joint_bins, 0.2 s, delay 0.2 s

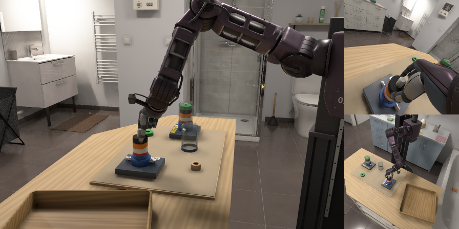R joints -34 124 -15 101 -97 64 -13, 331 -554 946, 18 -18 -97, -70 -71 0, 26, tips 13 12 105, 13 63 105, 5 38 53, -9 36 47, -18 35 43. Torso joints 680. Base. Camera 1010 12 1282, -80 -53 -29, -55 83 0

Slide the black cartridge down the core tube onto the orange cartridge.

128 128 128 128 128 128 128 79 127 119 129 127 137 130 128 128 128 128 128 128 128 128 128 128 128 128 128
